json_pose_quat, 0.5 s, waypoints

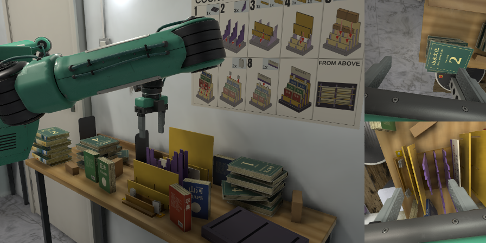R 491 -197 1008, -2 2 -100, 100 5 -2, 76. L 442 491 1096, 1 0 -100, 0 -100 0, 110. Base. Camera -147 -945 1283, 70 67 -24, 69 -73 -1
{"right": {"position": [0.491, -0.197, 1.008], "rotation": [0.012, -0.690, -0.724, 0.000], "gripper": 0.076}, "left": {"position": [0.442, 0.491, 1.096], "rotation": [0.001, 1.000, 0.000, 0.005], "gripper": 0.110}, "base": [0.000, 0.000, 0.000]}

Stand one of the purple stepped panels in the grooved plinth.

{"right": {"position": [0.490, -0.196, 0.982], "rotation": [0.012, -0.690, -0.724, 0.001], "gripper": 0.016}}
